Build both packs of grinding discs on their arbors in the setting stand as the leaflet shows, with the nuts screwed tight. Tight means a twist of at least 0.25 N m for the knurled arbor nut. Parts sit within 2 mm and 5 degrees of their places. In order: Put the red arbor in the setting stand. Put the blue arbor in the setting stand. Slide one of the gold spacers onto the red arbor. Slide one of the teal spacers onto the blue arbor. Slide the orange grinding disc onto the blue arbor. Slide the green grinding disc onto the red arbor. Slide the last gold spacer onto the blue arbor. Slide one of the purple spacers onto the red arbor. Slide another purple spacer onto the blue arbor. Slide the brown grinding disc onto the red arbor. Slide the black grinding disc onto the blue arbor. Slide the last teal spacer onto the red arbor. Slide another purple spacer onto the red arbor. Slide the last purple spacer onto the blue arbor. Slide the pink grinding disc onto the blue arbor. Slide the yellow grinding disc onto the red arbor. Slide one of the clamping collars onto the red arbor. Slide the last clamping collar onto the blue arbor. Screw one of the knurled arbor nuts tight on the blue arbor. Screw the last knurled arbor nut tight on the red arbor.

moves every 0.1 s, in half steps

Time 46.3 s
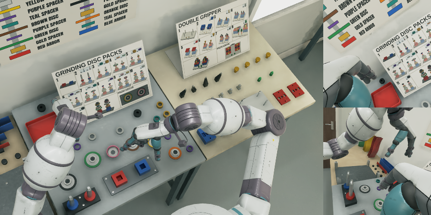C561 R517859389481593468403487520083t521486652i522625654m508554593e648865431 L447849411500600499551499414119t521514652i530370654m506370654e418873319

R458504481515498489500e432466517
R461504481515498489500e437464513
R466502482513498490500
R467502483515500491500
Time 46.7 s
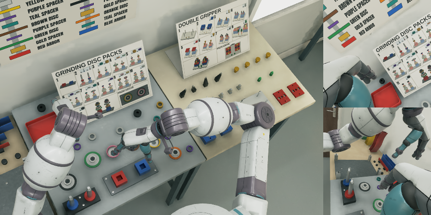C561 R507860385490597479402494516083t521486652i522625654m508554593e635858434 L447849411500600499551499414119t521514652i530370654m506370654e418873319

R471504484514500493500
R473502486511500493500
R477502487511500493500
R480500489509500495500
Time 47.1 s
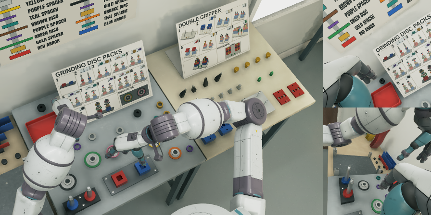C561 R502861383496599487401498516083t521486652i522625654m508554593e624853435 L447849412500600499551499414119t521514652i530370654m506370654e418873319

R482500490508500496500e473474498
R485502493507500498500
R489500494505500497500
R493500496504500498500
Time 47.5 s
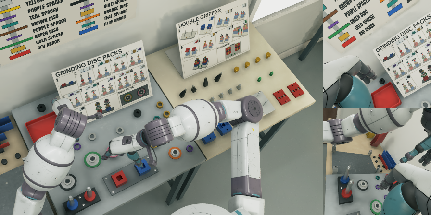C561 R499861381498600492401500516083t521486652i522625654m508554593e619849435 L447849411500600499551499414119t521514652i530370654m506370654e418873319

R495500496
hold
R500500500501500498500
hold
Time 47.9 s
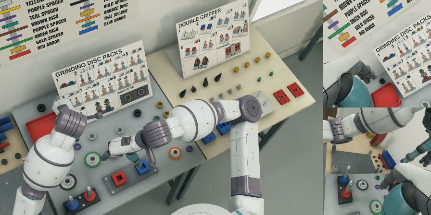C561 R498861381499600493401500516083t521486652i522625654m508554593e618848435 L447849412500600499551499414119t521514652i530370654m506370654e418873319

hold
Ri499499500
Rt500503501i499496500
Rt500507501i500493500
